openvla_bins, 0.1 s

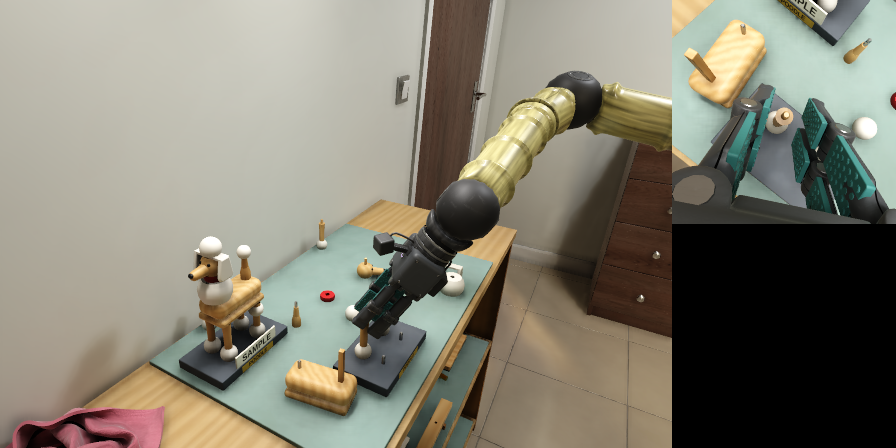R 58 148 727, -55 73 41, 13 -41 90, 29. Camera 549, 2 -91 -42

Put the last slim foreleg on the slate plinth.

129 118 130 129 129 129 65
